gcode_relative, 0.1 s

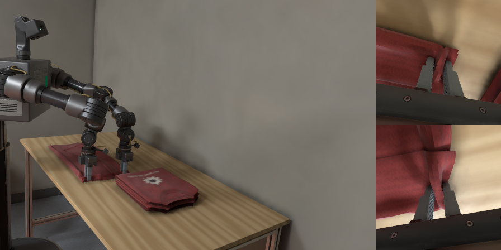R 387 -127 17, 0 -1 -100, 49 -87 1, 17. L 557 -33 17, 0 0 -100, 50 -87 0, 17. Base. Camera 608 -1689 665, 16 96 -22, 99 -14 10

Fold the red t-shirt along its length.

T1 G91 G1 X0.0 Y0.0 Z0.0 A0.0 B0.0 C0.0 S13.9
T2 G91 G1 X0.0 Y0.0 Z0.0 A0.0 B0.0 C0.0 S14.5
